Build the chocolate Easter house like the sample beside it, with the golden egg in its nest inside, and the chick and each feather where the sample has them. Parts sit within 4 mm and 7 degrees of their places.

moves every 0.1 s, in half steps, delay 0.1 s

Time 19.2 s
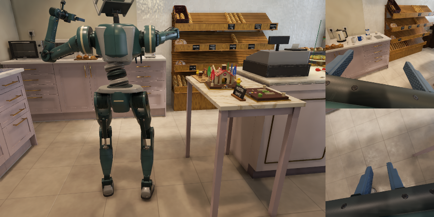C520 R445558705498589546600500504031e524500684 L330471689531512594591523467110e299535626

B526534561
B525531557
B522528550
B519524543
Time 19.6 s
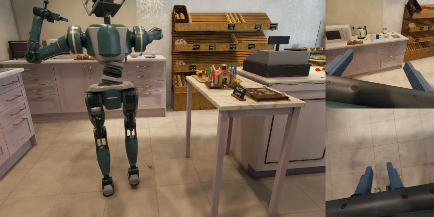C520 R410558717490589545598500522031e491500710 L300471680513512598596523484110e280535611

B516519536
B513515528
B509510518
B504505509
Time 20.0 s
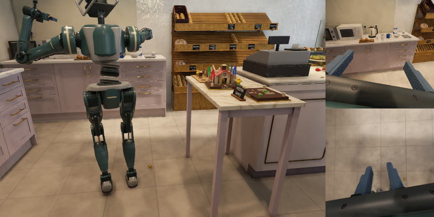C520 R390558720486589544595500532031e468500723 L285471672503512599597523494110e271535601

hold
hold
hold
hold
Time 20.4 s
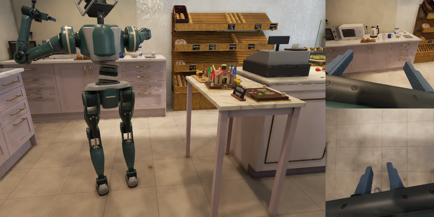C520 R388558720485589544594500533031e465500725 L284470671502512599597523495110e269535600

hold
hold
hold
R500504500 L500504500
R500510500e500510500 L500510500e500510500
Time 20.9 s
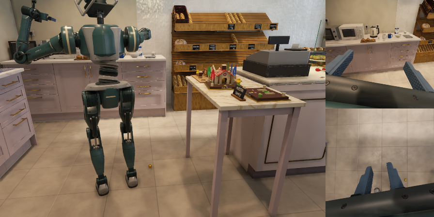C520 R388558720485589544594500533031e465500725 L284471671502512599597523495110e269535600

R500518500e500518500 L500516500e498516499
R500522500e500524500 L500522500e498522499
R500528500e500528500 L500528500e500528500
R500534500e500534500 L500536500e500536500
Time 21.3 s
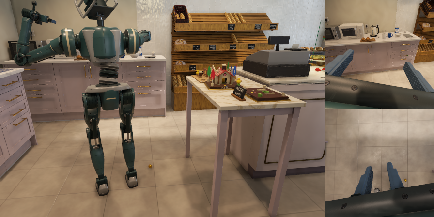C520 R388563720485589544594500533031e465503725 L284475671502512599597523495110e269539600

R500540500e500540500 L500542500e500542500
R500546500e500546500 L500546500e502546501
R500552500e499548502 L500550500e505552504
R500548500e499544502 L500548500e503550504
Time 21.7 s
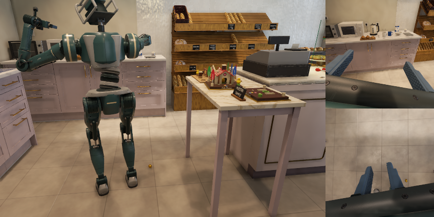C520 R388574720485589544594500533031e465515725 L284486671502512599597524495110e270551600

R500544500e500542500 L500544500e500544500
R500542500e500544500 L500544500e500542500
R500542500e500542500 L500542500e500540500
R500542500e500542500 L500540500e500540500
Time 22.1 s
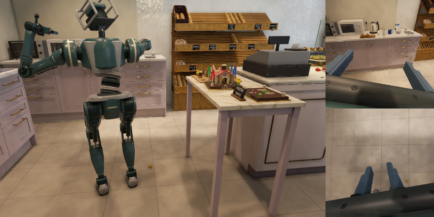C520 R388582720485589544594500533031e465522725 L284495671502512599597523495110e270558600

R500538500e500538500 L500538500e498536499
R500538500e500540500 L500540500e498538499
R500542500e500542500 L500542500e499542497
R500544500e500544500 L500544500e500544500
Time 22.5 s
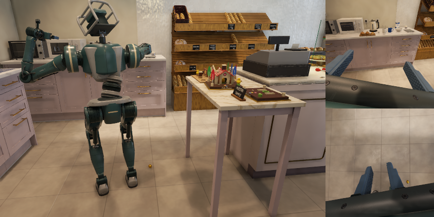C520 R388591720485589544594500533031e465531725 L284504671502512599597523495110e270567600

R500544500e500544500 L500544500e502544501
R500542500e500542500 L500542500e502542501
R500540500e500540500 L500540500e500540500
R500538500e500540500 L500538500e498538499
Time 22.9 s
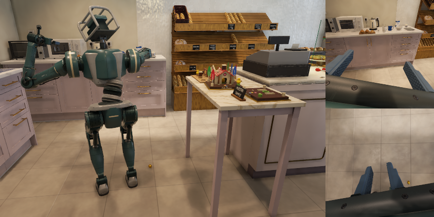C520 R388601720485588544594500533031e465541725 L284513671502512599597523495110e270577600

R500538500e500540500 L500538500e498536499
R500542500e500540500 L500542500e500542500
R500542500e500542500 L500542500e500542500
R500540500e500540500 L500540500e500540500
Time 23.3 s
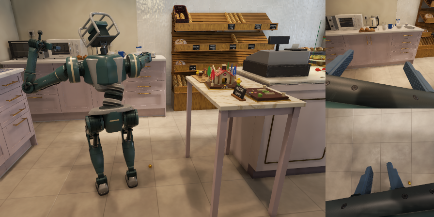C520 R388610720485589544594500533031e465550725 L284522671502512599597523495110e270586600

R500538500e500538500 L500538500e500538500
R500538500e500538500 L500538500e500538500
R500538500e500538500 L500538500e500538500
R500538500e500538500 L500538500e500538500
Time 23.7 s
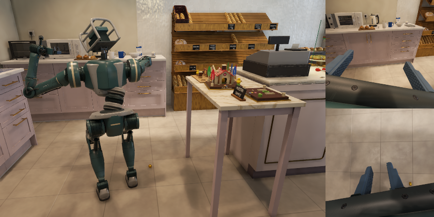C520 R388619720485589544594500533031e465560725 L284532671502512599597523495110e270597600

R500538500e500538500 L500538500e500538500
R500538500e500538500 L500538500e498536499
R500542500e500542500 L500544500e500542500
R500544500e500544500 L500544500e500544500
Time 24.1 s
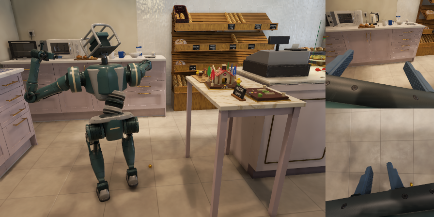C520 R388628720485589544594500533031e465569725 L284541671502512599597523495110e270605600

R500542500e500544500 L500542500e500542500
R500540500e500542500 L500540500e498540499
R500542500e500542500 L500542500e500542500
R500544500e500542500 L500542500e500542500
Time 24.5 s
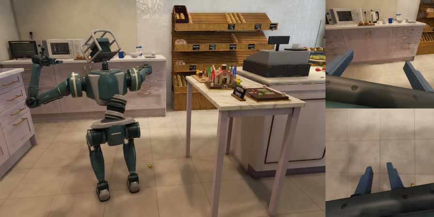C520 R388636720485589544594500533031e465576725 L284549671502512599597523495110e270612600

R500542500e500542500 L500542500e500542500
R500542500e500542500 L500542500e500542500
R500540500e500540500 L500540500e500540500
R500538500e500538500 L500538500e498538499
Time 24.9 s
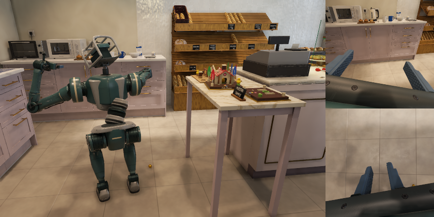C520 R388646720485589544594500533031e465586725 L284558671502512599597523495110e270622600

R500538500e500540500 L500540500e499538497
R500538500e500540500 L500538500e499536497
R500534500e500536500 L500532500e497530496
R500526500e500530500 L500526500e497524496
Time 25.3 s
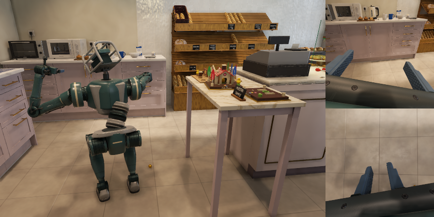C520 R388654720485589544594500533031e465594725 L284566671502512599597523495110e270630600

R500518500e500522500 L500520500e498518499
R500512500 L500512500e499512502
R500508500 L500506500e500506500
hold
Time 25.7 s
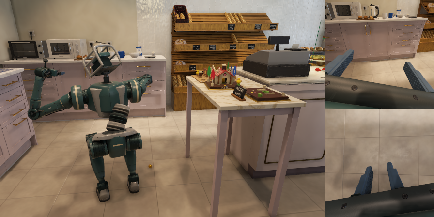C520 R388657720485589544594500533031e465599725 L284570671502512599597523495110e269634600

hold
R524514510496500498531
R550526520492502498500
R573536529490502497500
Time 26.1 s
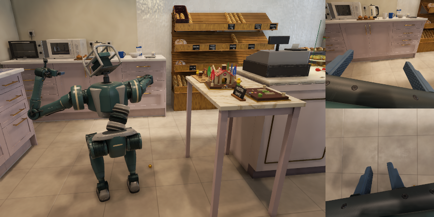C520 R394660722486590542595500532042e472601723 L284570671502512599597523495110e269634599

R585544535488502497500
R591546538488502497500e595518451
R591546538488504497500e591514447
R591546538487504496500e576514446
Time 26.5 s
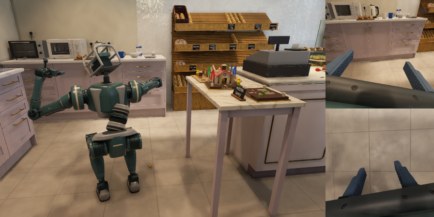C520 R410669729489593535595500531062e488605716 L284570671502512599597523495110e269635599

R591548536487502496500
R590552531488502497500
R589558524487502496500
R585564517487502496500
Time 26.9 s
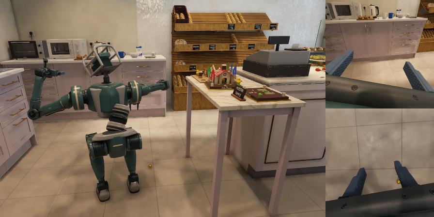C520 R430680736492596525596500529062e504608704 L284570671502512599597523495110e269634599

R581570508487504496500
R577576498487504496500
R572580489487502496500
R564586478488502497500
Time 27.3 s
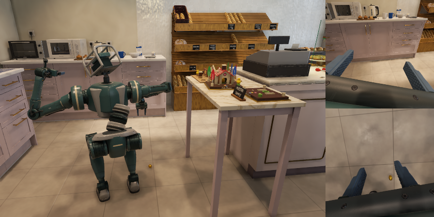C520 R448696737495599515596500527062e511612696 L284570671502512599597523495110e269634599

R557588470488502497500
R552588463488502497500e496512503
R545590458488502497500e494510508
R540590455490502497500
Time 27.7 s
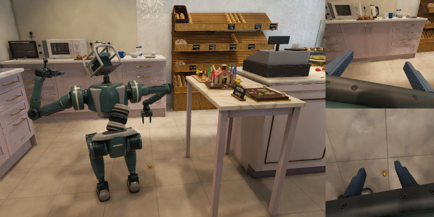C520 R461715730498600506597500526062e512614694 L284570671502512599597523495110e269634599

R536590449490502497500
R535590448490502497500
R534590450490502497500
R529590445490500497500
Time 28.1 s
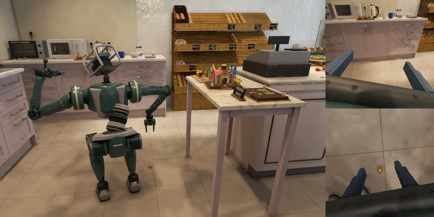C520 R469735719500600498597500524062e509620697 L284570671502512599597523495110e269634599

R526588443491500496500
R520588441493502496500
R512588439494502499500
R503586435494500499500
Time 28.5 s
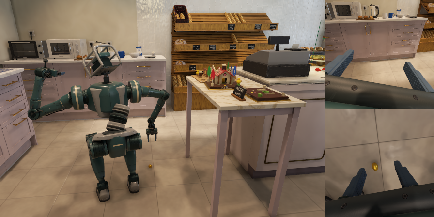C520 R474758705502600491597500524062e501634701 L284570671502512599597523495110e269634599

R495584433495500497500
R489580432496500498500
R482576433498500499500
R483566440498500499500
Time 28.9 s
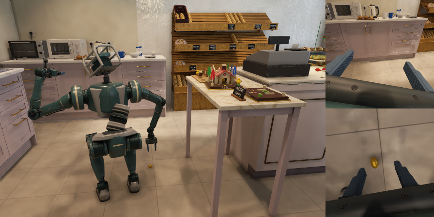C520 R472774691503599487597500524062e495646699 L284570671502512599597523495110e269634599

R486554451
R491536469
R494520481
R497510492
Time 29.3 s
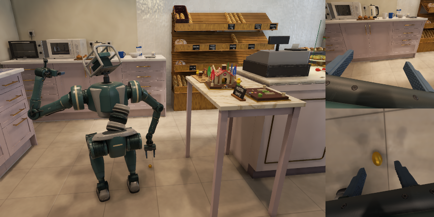C520 R469784682503599487597500524062e489658693 L284570671502512599597523495110e269634599

hold
hold
hold
R499520493504500502500
R496544485510500503500
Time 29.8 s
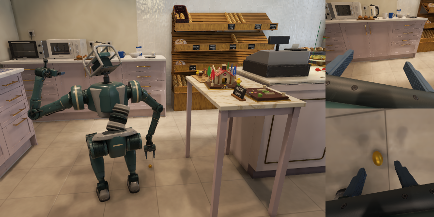C520 R469785681503599487597500524062e489658693 L284570671502512599597523495110e269634599

R494556479514500503500
R497556483514502503500
R498552486
R500546491504500502500
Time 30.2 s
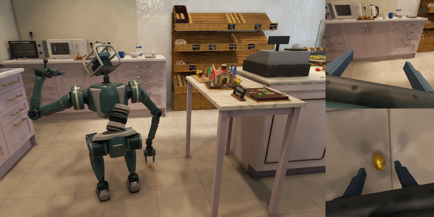C520 R468796677501600495597500523062e485668683 L284570671502512599597523495110e269635599

R500540496
R499532497
R498522499
R499514502
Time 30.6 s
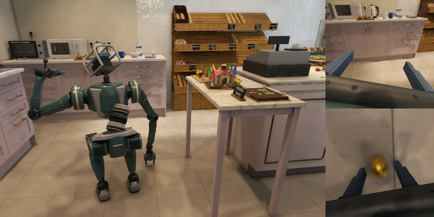C520 R468805676500600497597500523062e476675678 L284570671502512599597523495110e269634599

hold
hold
R500500500
R500500500500500500469
hold
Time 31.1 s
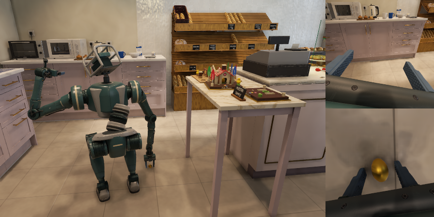C520 R468806676501600497597500523062e473676677 L284570671502512599597523495110e269634599

hold
hold
hold
hold
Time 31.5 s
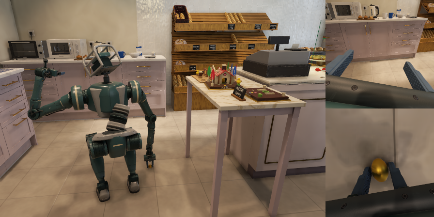C520 R468806676501600497597500523034e473676677 L284570671502512599597523495110e269634599

R503490499e517490506
R505468504e548474517
R506452514e564460525
R505446518e557456528
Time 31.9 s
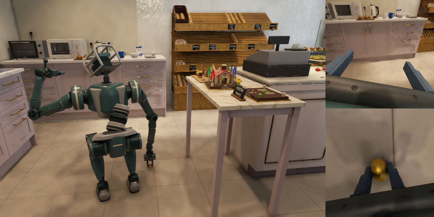C520 R469803676501600497597500523033e478674679 L284570671502512599597523495110e269634599

R506440525500498500500e549450535
R510430538498496499500
R512424553496496498500
R513418560496496500500
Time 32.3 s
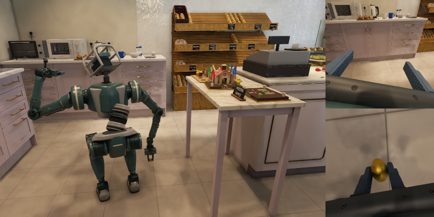C520 R470790682501600497597500525033e490662687 L284570671502512599597523495110e269634599

R514416563496494500500
R512416562496494500500e524422545
R508414562496494498500e522422537
R506412561498492499500e526424524
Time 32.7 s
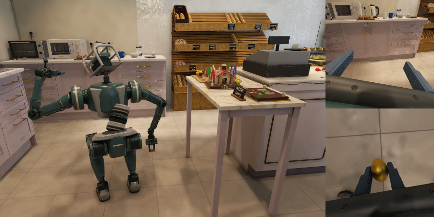C520 R473771696502600494596500529033e497646697 L284570671502512599597523495110e269635599

R500412558499490502500
R494412557501488503500
R490410557504488502500 L500500500
R486408556505486503500
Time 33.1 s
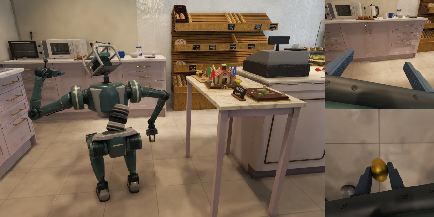C520 R473752709502600494594501535033e504630700 L284570671502512599597523495110e269635599

R482406554505486503500
R479408552505486503500
R475408550506484505500
R473406551508482506500
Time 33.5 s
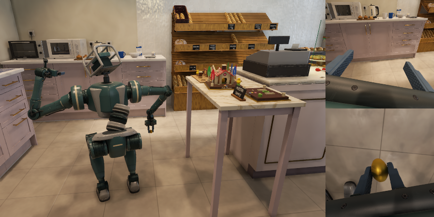C520 R469731721500600498589501545033e510619695 L284570671502512599597523495110e269635599

R474406549509482504500
R473406547509484504500
R473406542506484505500
R471402537506482505500
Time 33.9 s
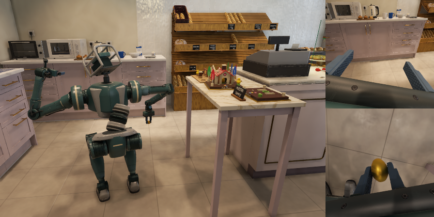C520 R463708732495600505582501557033e515613689 L284570671502512599597523495110e269635600

R471400528507482504500
R470398516507484504500
R470398507506484505500
R471398499505482504500
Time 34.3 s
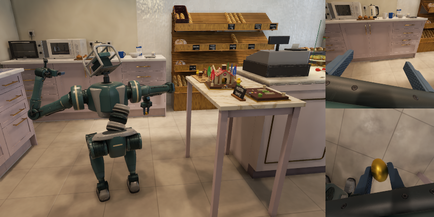C520 R457688737492599509575500566033e517610687 L284570671502512599597523495110e269635600

R472400489503484504500
R471400477503484504500
R472400471503484504500
R473402469503484504500
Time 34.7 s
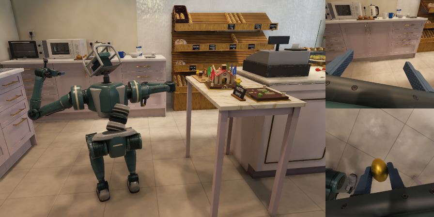C520 R450666735487599511566500576033e518608684 L284570671502512599597523495110e269635600

R477412471501486503500
R479426474501488503500
R485444481501490503500
R490464488
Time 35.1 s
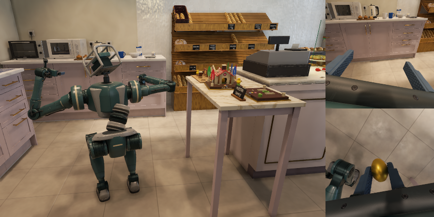C520 R445646729484598511557500582033e518607685 L284570671502512599597523495110e269635600

R494482495500498500500
hold
hold
R500500500
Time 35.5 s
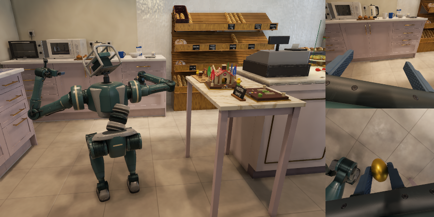C520 R444641727483598511555500584033e517606686 L284570671502512599597523495110e269635600

hold
R500498500 L500498500
R500494500 L500494500
R500488500e500486500 L500488500e500488500
R500480500e501476498 L500482500e501482503
R500474500e501472498 L500476500e501476503
